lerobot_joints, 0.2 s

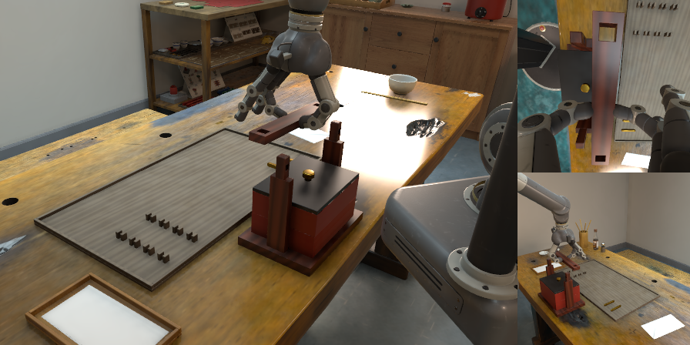R joints -2 1 33 123 -14 64 -22, 379 244 233, -1 6 -100, 78 62 3, 27, tips 0 -27 157, 30 100 174, 0 23 159, -30 101 174. Torso joints 672. Base. Camera -401 562 567, 84 -27 -47, -29 -96 4
{"j1.pos": -2.3, "j2.pos": 1.0, "j3.pos": 33.3, "j4.pos": 122.9, "j5.pos": -14.3, "j6.pos": 64.2, "j7.pos": -22.0, "grip.pos": 18, "thumb_x.pos": 0.0, "thumb_y.pos": -27.2, "thumb_z.pos": 156.9, "index_x.pos": 30.3, "index_y.pos": 100.4, "index_z.pos": 174.4, "middle_x.pos": 0.0, "middle_y.pos": 23.1, "middle_z.pos": 158.5, "ring_x.pos": -30.3, "ring_y.pos": 100.6, "ring_z.pos": 174.2, "t1.pos": 672.3, "forward.pos": 0.0, "left.pos": 0.0, "turn_left.pos": 0.0}

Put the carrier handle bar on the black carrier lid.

{"j1.pos": -2.0, "j2.pos": -1.1, "j3.pos": 33.0, "j4.pos": 124.9, "j5.pos": -12.8, "j6.pos": 64.1, "j7.pos": -23.5, "grip.pos": 8, "thumb_x.pos": 0.0, "thumb_y.pos": -9.0, "thumb_z.pos": 147.7, "index_x.pos": 30.3, "index_y.pos": 100.3, "index_z.pos": 174.5, "middle_x.pos": 0.0, "middle_y.pos": -5.9, "middle_z.pos": 142.0, "ring_x.pos": -30.3, "ring_y.pos": 100.6, "ring_z.pos": 174.3, "t1.pos": 672.4, "forward.pos": 0.0, "left.pos": 0.0, "turn_left.pos": 0.0}
